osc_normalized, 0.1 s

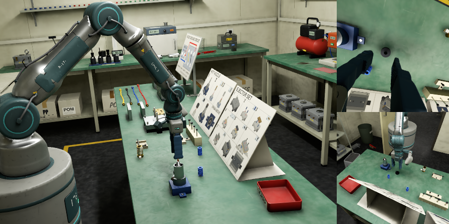R 522 278 93, -1 9 -100, -12 99 9, 49. Base. Camera 475 -1077 684, 2 95 -30, 100 -4 -7

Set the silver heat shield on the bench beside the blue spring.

[0.000, -0.063, 0.122, -0.007, -0.004, 0.000, -0.08, 0.000, 0.000, 0.000]
